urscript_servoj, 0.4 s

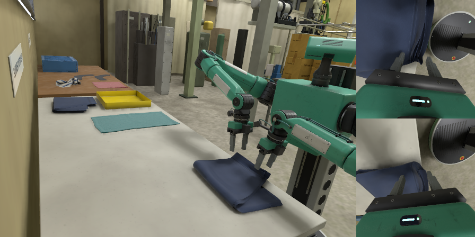R joints 116 31 -115 128 -82 60 0, 429 -66 68, 5 15 -99, -100 0 -5, 60. L joints 82 37 -81 130 84 -89 2, 419 77 57, 6 -15 -99, -100 0 -7, 60. Torso joints 520. Base. Camera 1168 635 513, -48 -82 -32, -87 48 9
servoj([2.0277, 0.5458, -2.0109, 2.2282, -1.4268, 1.0435, 0.0048]) # right
rq_move(115) # right
servoj([1.4311, 0.6468, -1.4136, 2.2729, 1.4585, -1.5514, 0.0307]) # left
rq_move(116) # left
set_torso([0.520])
set_base([0.000, 0.000, 0.0000])

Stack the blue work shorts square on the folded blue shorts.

servoj([2.0298, 0.5296, -1.9639, 2.0794, -1.2716, 1.1455, -0.1553]) # right
servoj([1.4694, 0.6348, -1.4033, 2.2391, 1.5403, -1.5729, 0.0173]) # left
rq_move(105) # left
